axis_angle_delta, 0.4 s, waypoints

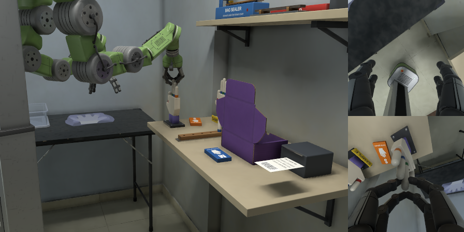R 646 33 215, 32 33 -89, -73 68 -1, 8, tips 18 -13 145, 18 11 145, -18 4 145, -18 -5 145. L 435 340 148, 11 -2 -99, 57 -82 8, 126, tips 18 74 147, 18 -74 147, -18 -74 147, -18 74 147. Base. Camera -362 -1198 430, 62 75 -24, 77 -63 1

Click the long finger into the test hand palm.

right position: 0.1 0.0 0.7; rotation: -0.15 0.98 0.09 1.2; gripper: 0.0; thumb: 0.1 3.4 -2.2; index: 0.0 -4.6 -3.6; middle: 0.0 -4.3 -3.8; ring: 0.0 4.3 -3.7
left position: 0.3 0.0 -0.1; rotation: -0.01 1.00 -0.02 0.1
base: 0.0 0.0 0.0
